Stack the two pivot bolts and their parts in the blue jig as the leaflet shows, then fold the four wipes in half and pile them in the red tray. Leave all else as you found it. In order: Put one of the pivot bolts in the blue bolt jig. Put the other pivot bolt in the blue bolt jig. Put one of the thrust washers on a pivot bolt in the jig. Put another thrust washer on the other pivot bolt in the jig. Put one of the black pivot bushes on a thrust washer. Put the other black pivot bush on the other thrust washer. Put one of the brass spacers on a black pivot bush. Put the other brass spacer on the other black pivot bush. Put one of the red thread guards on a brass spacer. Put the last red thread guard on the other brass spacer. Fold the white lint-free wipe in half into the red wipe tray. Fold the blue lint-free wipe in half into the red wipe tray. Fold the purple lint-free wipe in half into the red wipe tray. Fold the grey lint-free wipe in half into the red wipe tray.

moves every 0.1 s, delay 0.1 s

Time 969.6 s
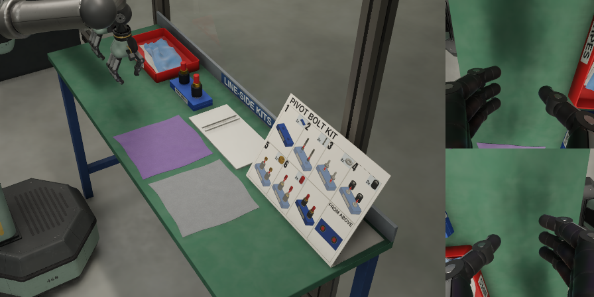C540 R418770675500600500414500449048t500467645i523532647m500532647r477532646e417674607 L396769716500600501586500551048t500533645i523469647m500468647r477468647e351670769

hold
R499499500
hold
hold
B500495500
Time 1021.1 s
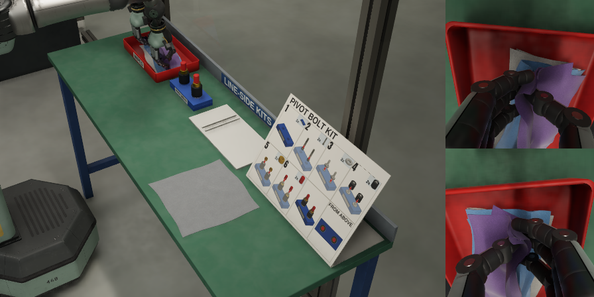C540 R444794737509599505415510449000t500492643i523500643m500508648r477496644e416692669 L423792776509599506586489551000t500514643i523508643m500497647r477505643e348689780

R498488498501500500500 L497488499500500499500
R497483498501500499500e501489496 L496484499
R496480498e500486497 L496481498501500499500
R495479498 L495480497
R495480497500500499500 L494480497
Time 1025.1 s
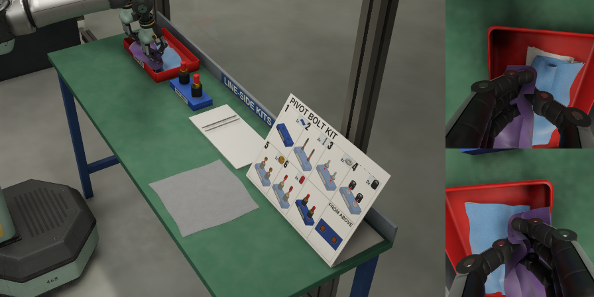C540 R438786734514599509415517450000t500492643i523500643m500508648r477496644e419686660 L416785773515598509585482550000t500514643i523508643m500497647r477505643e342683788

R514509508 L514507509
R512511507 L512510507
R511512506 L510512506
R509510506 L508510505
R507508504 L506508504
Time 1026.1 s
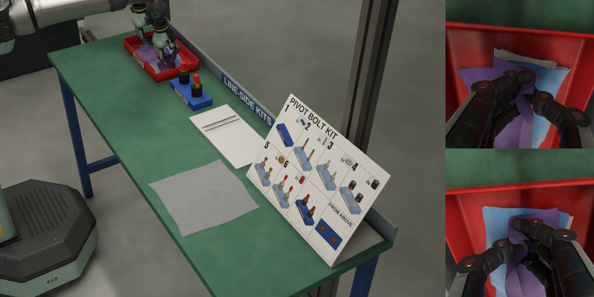C540 R449795740514599509415517449000t500492643i523500643m500508648r477496644e415693669 L427793779515598509585482550000t500514643i523508643m500497647r477505643e348691780

hold
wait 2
R500499500t500508496i500502501m500488495r500501500 Lt500492497i500497501m500508496r500498500
R502498501t500498499i500511503m500499497r500512502 Lt500499499i500485503m500496498r500487502
R503498502t500487501i500519503m500510498r500523502 Lt500507502i500476504m500486499r500483502
R504499503t500484502i500519503m500513499r500519502 L499499499500500499500t500510502i500475503m500482500r500479503
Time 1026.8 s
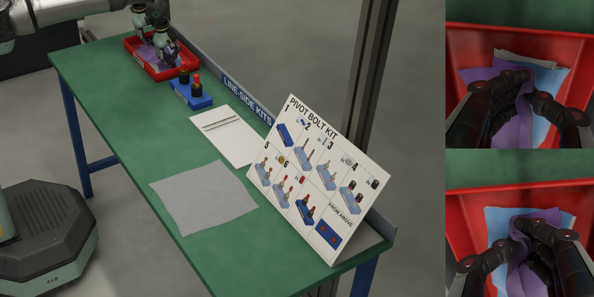C540 R450795741514599509415517450000t500491643i523505645m500509647r477502645e415693670 L427793779515598509585482550001t500514642i523500644m500495646r477498644e348691781

R504499503t500485502i500513501m500513500r500516501 Lm500484500r500483502
R504498502t500492501m500507500 L498499500m500492500
R503498502 L498500500i500496500m500497500
R503498502t500499500
R504498502 L499501499501500499500
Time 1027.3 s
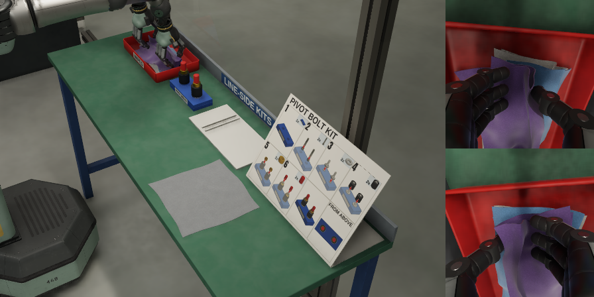C540 R453794743514599509415517449028t500476645i523521646m500522647r477521646e414694673 L427793779516598509585482550027t500523645i523479647m500478646r477478647e348691781

R504498502 L499501500
R504499502 L498502500
R503499502 L498502499
R503498502 L499502499
R504498501 L500501499
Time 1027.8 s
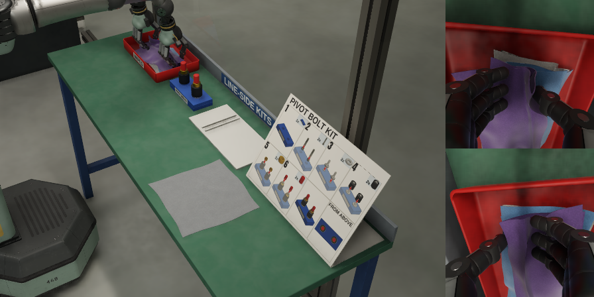C540 R455794744514599509415517449028t500476645i523522646m500522647r477522646e412695676 L427794779517598510584481550028t500524645i523478647m500478646r477478647e347691781

R504498501 L500501500500500499500
R503498502 L501500501
R502499502 L503499502
R502498501 L504499503
R501496499 L504499503
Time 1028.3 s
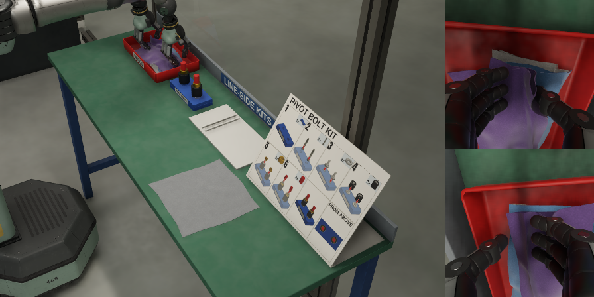C540 R458794746514599509415517450028t500476645i523522646m500522647r477522646e410696679 L428795780517598510584480550028t500524645i523478647m500478646r477478647e348692781

R499495498 L504499502501500499500
R498494498 L504499501
R498494499 L503499502
R498495499 L503499503
R498495499 L503499503
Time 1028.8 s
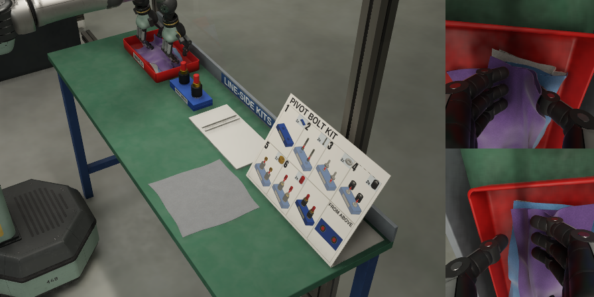C540 R458792746514599509415517450028t500476645i523522646m500522647r477522646e410695679 L431795781518598511584479550028t500524645i523478647m500478646r477478647e349693779

R499494499 L504499502
R499494499 L504499502501500499500
R498495498 L504499502
R498495498 L503498503
R499495499 L503498503
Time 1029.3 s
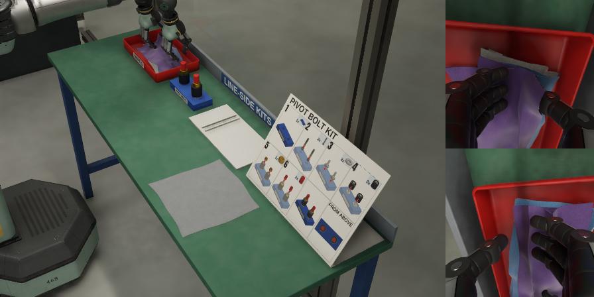C540 R458789746515599509415517449028t500476645i523522646m500522647r477522646e410694678 L434795783519598511584478549028t500524645i523478647m500478646r477478647e351694776

R498494499 L503499502
R498494499 L503499502500500499500
R499495499 L504499502
R498495499 L503499502
R498496499 L501499501
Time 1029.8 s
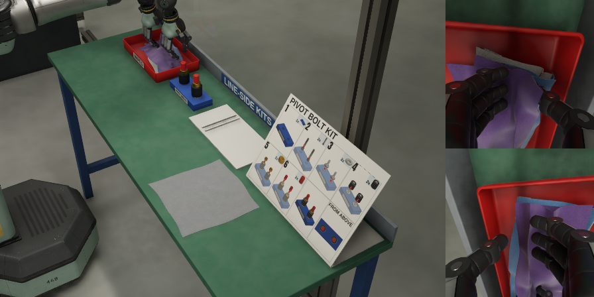C540 R458787746514599509415517450028t500476645i523522646m500522647r477522646e411692678 L436795784519597511584478549028t500524645i523478647m500478646r477478647e352696774

hold
hold
R498498498 Lt500502500i500498500m500498500r500498500
R498497498 L498498499t500506500i500494500m500494500r500494500
R498495497500501501500 L498496499t500509500i500491500m500491500r500491500
R497493497499501502500 L498494500t500511500i500489500m500489500r500490500
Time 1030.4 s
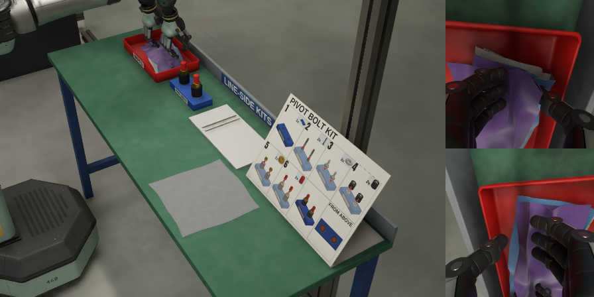C540 R458786746514599509415517450028t500476645i523522646m500522647r477522646e411691678 L437795785519597511584478549034t500527645i523475647m500475646r477474647e352696773

R496491496499500502500 L498493500501500499500t500511500i500489500m500489500r500489500
R495489496 L498491499
R495488495499500502500 L497490499t500505500
R495488495498500502500 L497491499
R494490495498500502500 L497492499
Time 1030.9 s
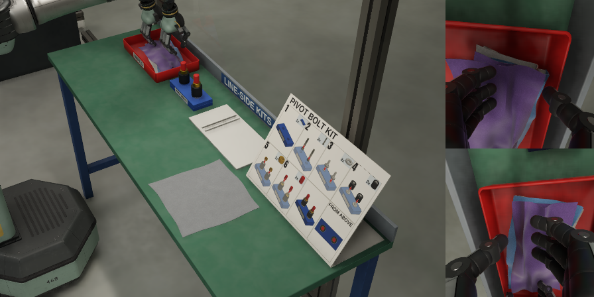C540 R457781744511599507415513450028t500476645i523522646m500522647r477522646e411688677 L437791785520597512584476549057t500538645i523463647m500463647r477463647e352693775

R493491495499500502500 L497492499
R493490494499500502500 L496492498500500499500
R493490493499500502500e498493502 L495492498e498493502
R491492494499500502500 L494492498
R491493493499500502500 L493493497
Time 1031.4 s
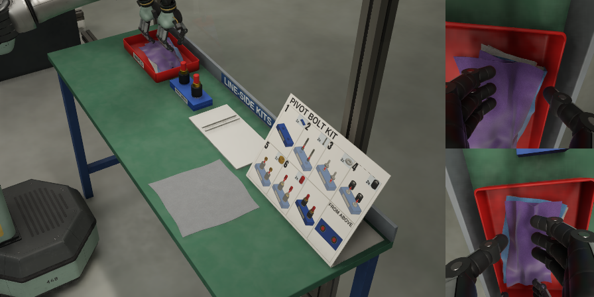C540 R454776742508600505414509449028t500476645i523522646m500522647r477522646e411684676 L435787784521597512583476549059t500539645i523462647m500463646r477462647e350689777

R492492493499500502500 L492496496501500500500
R492493493498500502500 L492497496501500499500
R491493494498500502500 L492498496
R490493494499500503500 L492499496
R491492493499500503500 L492500497
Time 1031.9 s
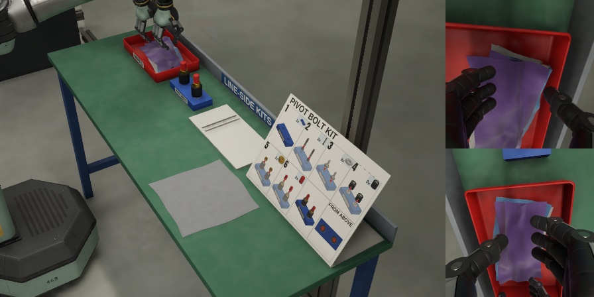C540 R450772738504600502414504449028t500476645i523522646m500522647r477522646e412681674 L432785782522597513583474549059t500539645i523462647m500463646r477462647e347686781

R492493493499500502500 L492500496
R493494494499500501500 L493500496
R493495495499500501500 L494500497
R495496497 L495500498
R497497498500500501500 L496500499
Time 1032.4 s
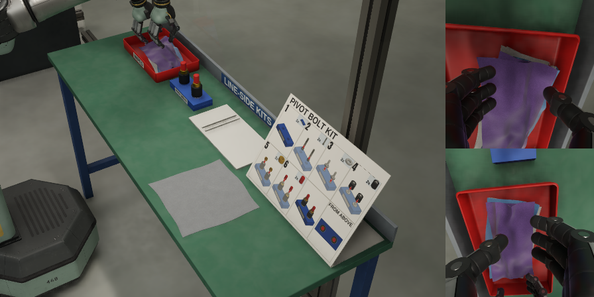C540 R446769736500600500414501449028t500476645i523522646m500522647r477522646e413679671 L429786781522597513583474549059t500539645i523462647m500463646r477462647e346685783

hold
hold
R498499499
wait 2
L498500499
L498501499
L498503498
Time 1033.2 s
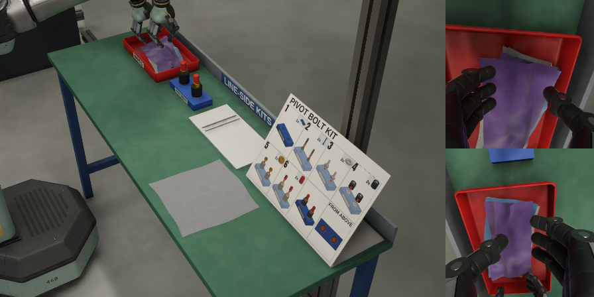C540 R446769736500600500414500449028t500476645i523522646m500522647r477522646e413678670 L428786781522597513583474549059t500539645i523462647m500463646r477462647e345685784

L497504498
L497506498
L497508498
L497509498
L497509498
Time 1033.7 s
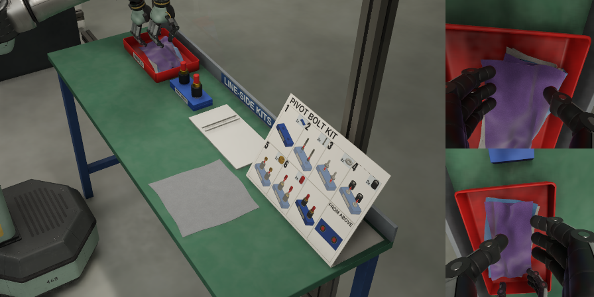C540 R446769736500600500414500449028t500476645i523522646m500522647r477522646e413678670 L427789780522597513583474549059t500539645i523462647m500463646r477462647e345687784

L497509498
L498508499
L499507500
L499505500
L498503499
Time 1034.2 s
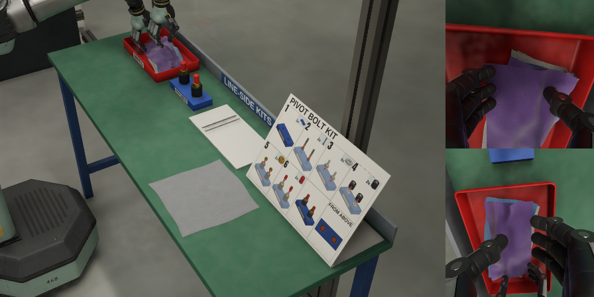C540 R446769736500600500414500449028t500476645i523522646m500522647r477522646e413678671 L427794780522597513583474549059t500539645i523462647m500463646r477462647e346690784

L498502499
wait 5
L499500500
hold
Lr500499500
hold
hold
hold
L500500500501500499500
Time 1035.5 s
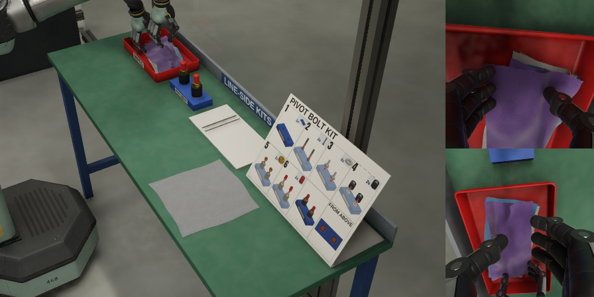C540 R446769736500600500414500449028t500476645i523522646m500522647r477522646e413678671 L427796779522597513583475549059t500539645i523462647m500463646r477462647e346691784

hold
L500500501r500499500
L502499502
L504499502
L505499503500500500500
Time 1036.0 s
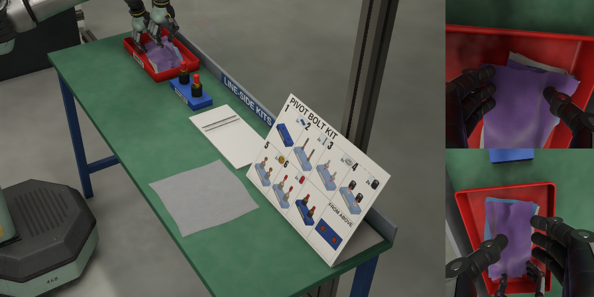C540 R446769736500600500414500449028t500476645i523522646m500522647r477522646e413678671 L428796780523596513583474549059t500539645i523462647m500463646r477462646e346691783

L505499504
L505498504
L504498503
L503498503
L502499502
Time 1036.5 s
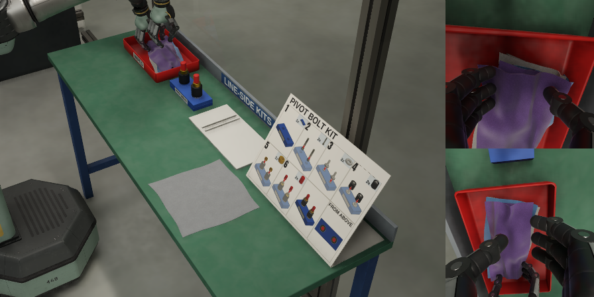C540 R446769736500600500414500449028t500476645i523522646m500522647r477522646e413678671 L431796782522597513583474549059t500539645i523462647m500463646r477461646e348692781

L502499501r500501500
hold
hold
hold
L499499500
L500498501r500501500
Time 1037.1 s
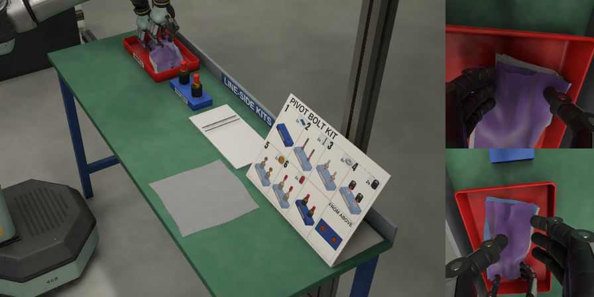C540 R446769736500600500414500449028t500476645i523522646m500522647r477522646e413678670 L432795783522597513583474549059t500539645i523462647m500462646r477461646e348693780

L502496501
L503495501
L505495502
L507495503
L507497503
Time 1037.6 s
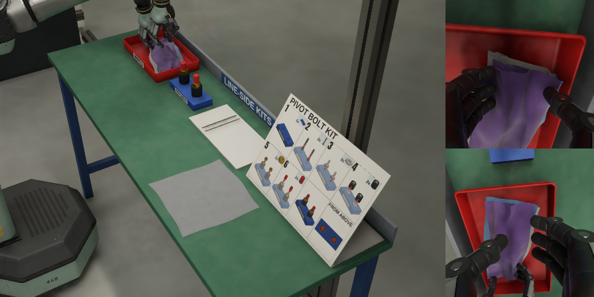C540 R446769736500600500414500449028t500476645i523522646m500522647r477522646e413678671 L434794784522597513583474549059t500539645i523462647m500462646r477462646e349693779

L505498502
L503499501
L501499501
hold
hold
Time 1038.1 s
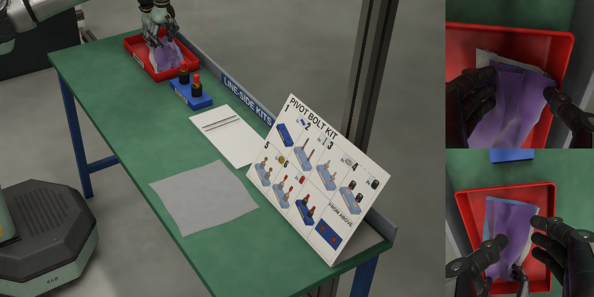C540 R446769736500600500414500449028t500476645i523522646m500522647r477522646e413678670 L437793785522597513583474549059t500539645i523462647m500462646r477462646e351694776

hold
L499500500
hold
L499501499
hold
L499500500
L499500500
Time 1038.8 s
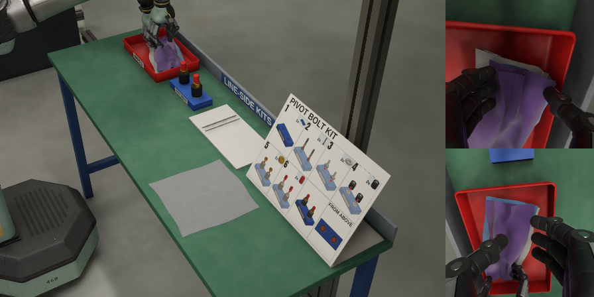C540 R446769736500600500414500449028t500476645i523522646m500522647r477522646e413678670 L437794785522597513583474549059t500539645i523462647m500462646r477462646e351695775

L499501500
hold
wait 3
L498500499
L497500499
L496501499
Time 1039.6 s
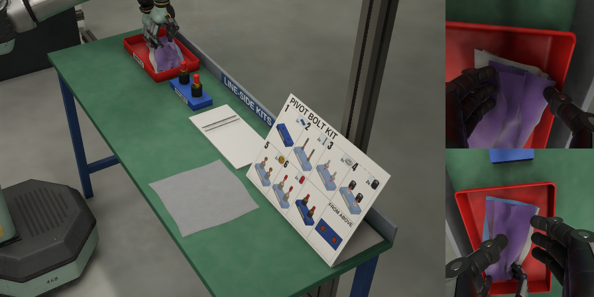C540 R446769736500600500414500449028t500476645i523522646m500522647r477522646e413678671 L437795785522597513583474549059t500539645i523462647m500463646r477462646e352695775

L496500499
L494500498m500499500
L492500497r500500501
L492501497
L492502497
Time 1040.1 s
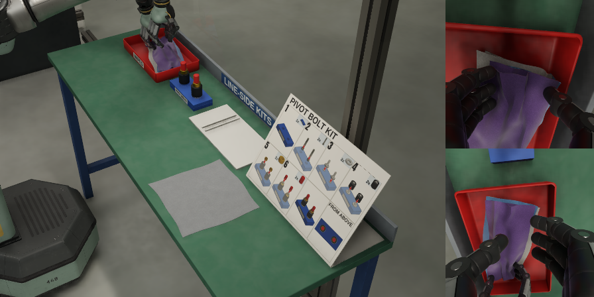C540 R446769736500600500414500449028t500476645i523522646m500522647r477522646e413678670 L436795784522597513583474549059t500539645i523462647m500463646r477463647e350694777

L491502497r500499500
L491502497r500498500
L491502497i500499500r500497500
L491502497m500498500r500496500
L491502497
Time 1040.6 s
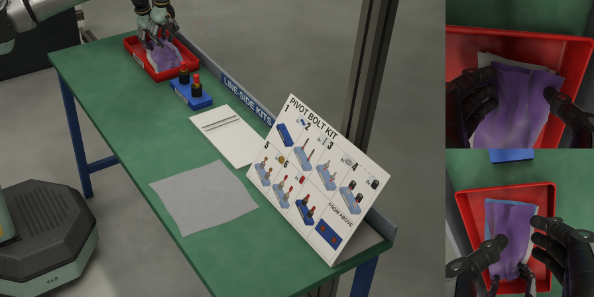C540 R446769735500600500414500449028t500476645i523522646m500522647r477522646e413678671 L432795783523596513583474549059t500539645i523463646m500463646r477464647e348693780

L491503497i500498500r500496500
L492503497i500497501m500498501r500495500
L493502497
L494503498i500496501m500497501r500495501
L495503499
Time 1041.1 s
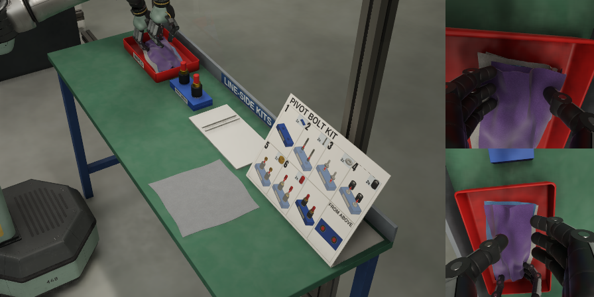C540 R446769736500600500414500449028t500476645i523522646m500522647r477522646e413678671 L429796782523597513583474549059t500539645i523464646m500463647r477463646e346692783

Li500496501r500496501
Li500495501
L497503500
hold
Lm500497500
L499499500i500497500m500498500
L498499500500500500500t500496500i500503500m500504500r500503500
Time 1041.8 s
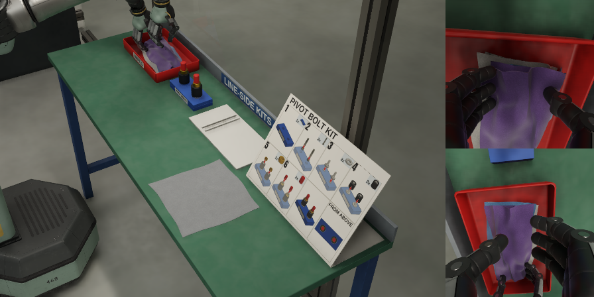C540 R446769735500600500414500449028t500476645i523522646m500522647r477522646e413678671 L428795781522597513583474549060t500539645i523463647m500462647r477462647e346692784

L498499500500500500500t500495500i500505500r500505500
L498495500499500501500t500495500m500505500
L499489500499500502500t500499500i500501500m500501500r500501500
L499483498498500504500t500493499i500504499m500504499r500504499
L498478497497500505500t500486498i500507499m500507499r500507499
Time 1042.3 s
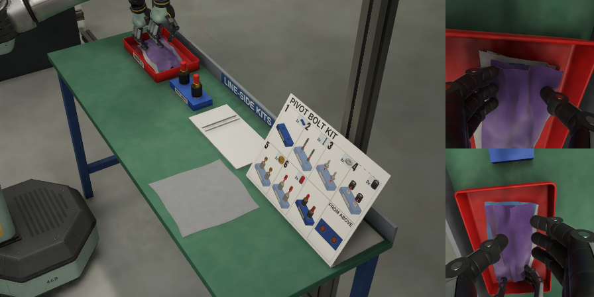C540 R446769736500600500414500449028t500476645i523522646m500522647r477522646e413678671 L428792782520597512584477550052t500535645i523466647m500466647r477465647e346691783

L496476496497500505500t500499500i500501500m500501500r500501500
L494476494497500505500t500504501m500499501r500500501
L492477493497500505500m500498500
L492477493497500505500
L491478492497500506500
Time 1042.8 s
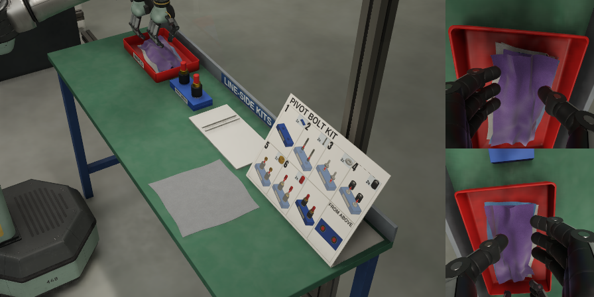C540 R446769736500600500414500449028t500476645i523522646m500522647r477522646e413678670 L425780779511599506585488550047t500533645i523468647m500468647r477468647e347684781

L492478491497500506500
L492481492497500505500
L493483494498500504500
L494488496498500503500
L496492497
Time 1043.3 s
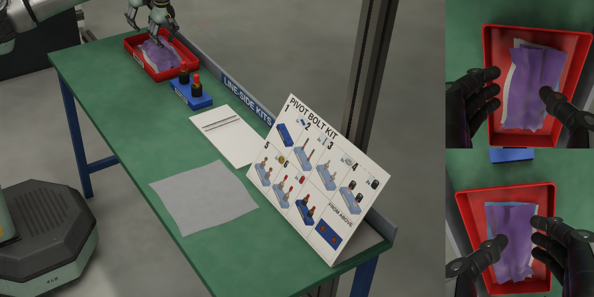C540 R446769736500600500414500449028t500476645i523522646m500522647r477522646e413678671 L422771775502600502586497551048t500534645i523468647m500468646r477468647e348679778

L497495498
L498498499500500501500
hold
hold
L498499499
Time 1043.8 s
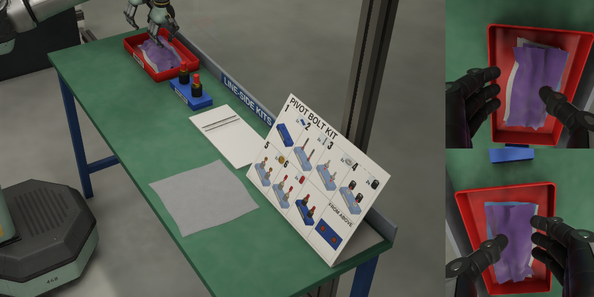C540 R446769736500600500414500449028t500476645i523522646m500522647r477522646e413678671 L421769775500600500586500551048t500534645i523468647m500468646r477468647e349678777

hold
hold
L498499499
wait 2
R498499498i500501500m500501500r500501500 L497499499
R496499496t500496500i500504500m500504500r500504500 L495499496
R493499492t500492500i500508500m500507500r500508500e502496494 L493499492
R488499486t500491500i500509500m500509500r500509500e504491488 L489498487
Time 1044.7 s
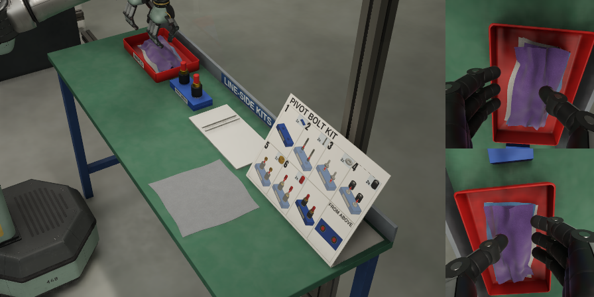C540 R446769735500600500414500449029t500476645i523522646m500523647r477522646e413678670 L421769774500600500586500551048t500534645i523468647m500468646r477468647e348677777

R483498481 L485498482
R478498474500500500500 L480498475
R474498469 L477498470e493491506
R475499466 L478498466e495487501
R477498465 L479498465e499492498
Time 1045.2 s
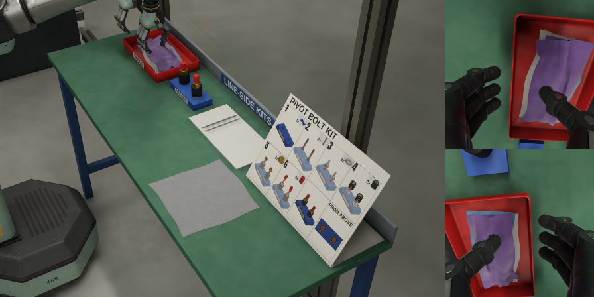C540 R436769723500600500414500449047t500467645i523532647m500532647r477532646e418674654 L412768763500600501586499551048t500534645i523468647m500468646r477468647e344674782

R479499464 L481499464e502499497
R480500462 L483499463e504500494
R483500461 L486500463
R485500460e500498465 L487500462
R487500460e496491468 L489500462
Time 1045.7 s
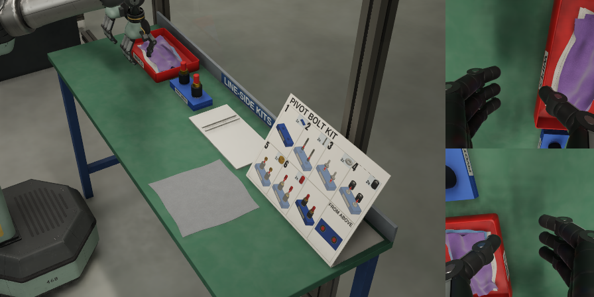C540 R425769703500600501414500449048t500467645i523532647m500532647r477532646e421673633 L403768743500600501586499551048t500534645i523468647m500468646r477468647e344671780

R489501460e495492467 L491500462e511497480
R490501460e495499465 L491501462e511492476
R490501460 L492501462e511495477
R491500466 L493501467
R493500474 L495500475
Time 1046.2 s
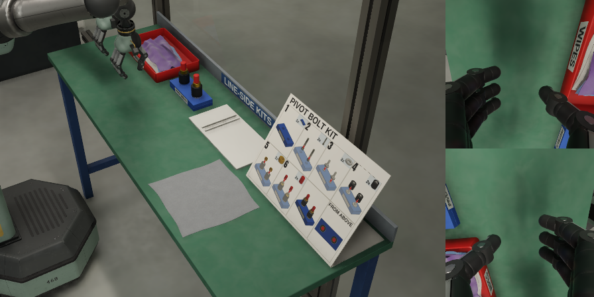C540 R420769681500600501414500449048t500467645i523532647m500532647r477532646e418671612 L399769722500600501586500551048t500534645i523468647m500468646r477468647e350669770

R495500483 L496500484
R496500490 L496500491
R497499495 L497499495
hold
hold
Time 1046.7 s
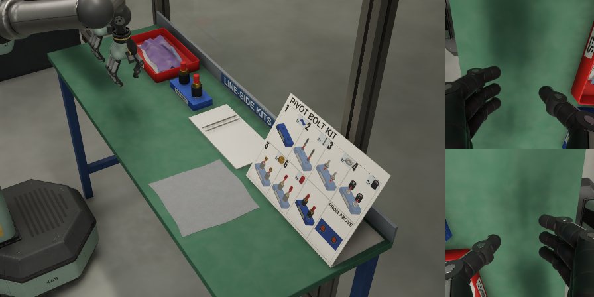C540 R418770672499600500414500449048t500467645i523532647m500532647r477532646e415672603 L397769713500600500586500551048t500534645i523468647m500468646r477468647e352670765

R499499500
hold
hold
R499499501 L499500501
L499500502
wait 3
B500499500
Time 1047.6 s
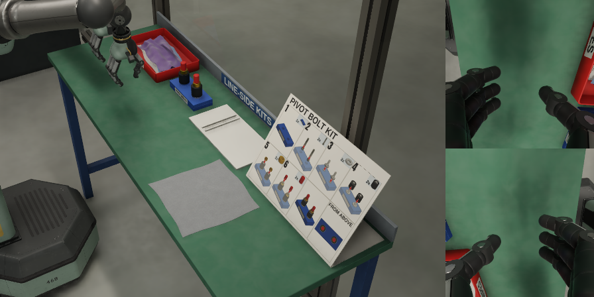C540 R418770672499600500414499449048t500467645i523532647m500532647r477532646e415672603 L397769713500600500586500551048t500534645i523468647m500468646r477468647e352670765

B500494500
L499499500 B500488500
B500482500
B500476500
B500470500
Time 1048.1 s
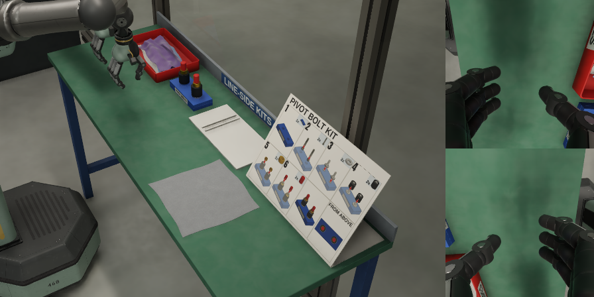C540 R421770668499600500414499449048t500467645i523532647m500532647r477532646e418672599 L400769709500600500586500551048t500534645i523468647m500468646r477468647e355670761

B499464500
B499459499
B500454499
B500451500
B500446500
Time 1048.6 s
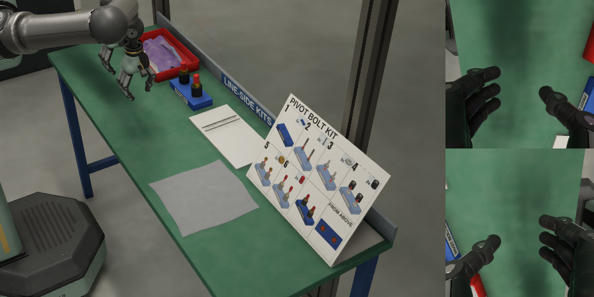C540 R432770649499600500414500449048t500467645i523532647m500532647r477532646e428672582 L411769690500600500586500550048t500534645i523468647m500468646r477468647e365670744

B499443500
B499439499
B499438499
B500435499
B500434500
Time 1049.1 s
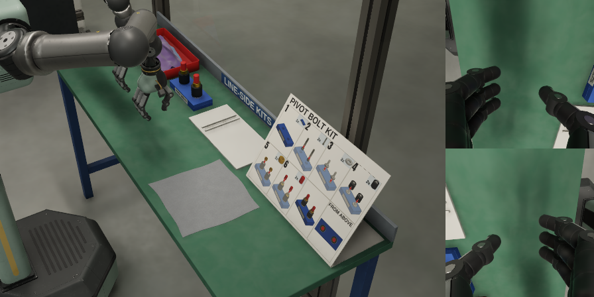C540 R449770620499600500414500450048t500467645i523532647m500532647r477532646e444672554 L428769661500600500586500550048t500534645i523468647m500468646r477468647e381670717

B500434500
B499435500
B499434499
B499435499
B500438500
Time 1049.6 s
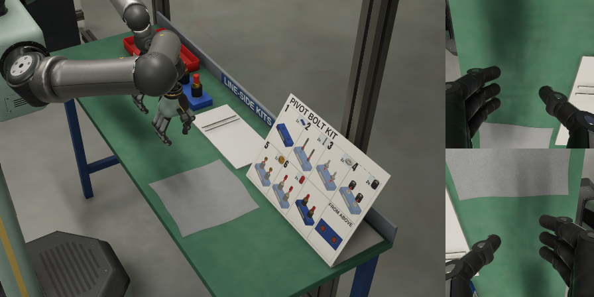C540 R467770589499600500414499450048t500467645i523532647m500532647r477532646e462672523 L446769631500600500586500550048t500534645i523468647m500468646r477468647e400670686

B500439500
B500443499
B499446499
B499449500
B499453500
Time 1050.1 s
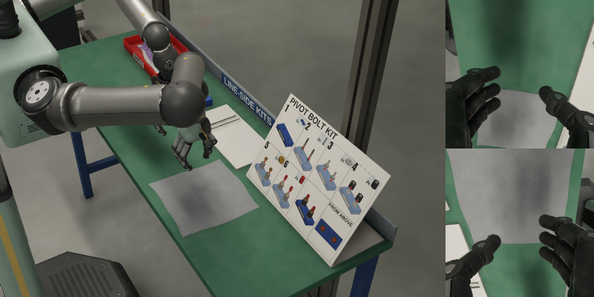C540 R483770562499600500414499450048t500467645i523532647m500532647r477532646e479672496 L463769603500600500587500550048t500534645i523468647m500468646r477468647e416670658

B500458500
B500464500
B500469500
B500475500
B500480500
